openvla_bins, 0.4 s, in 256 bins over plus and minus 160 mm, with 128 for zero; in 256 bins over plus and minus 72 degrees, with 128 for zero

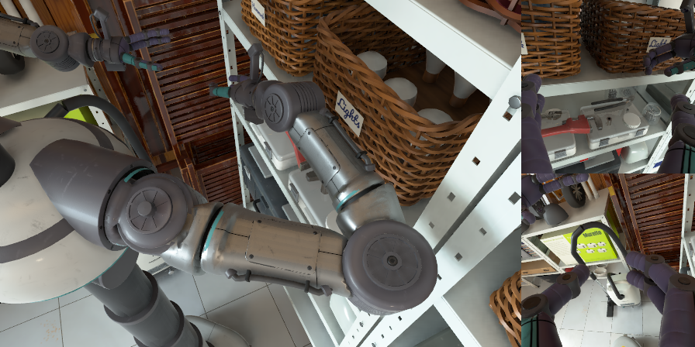R -59 -145 586, -59 -34 74, 81 -26 52, 25, tips 0 -18 96, 8 18 97, -8 18 97. L -171 -211 617, 100 -1 5, 4 77 -64, 83, tips 0 50 96, 8 -49 97, -8 -49 97. Camera 801, -3 -61 -79

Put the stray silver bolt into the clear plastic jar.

137 138 163 131 122 149 77 128 128 128 128 128 128 128 128 128 128 128 128 128 128 128 255 128 128 128 128 128 128 128 128 128
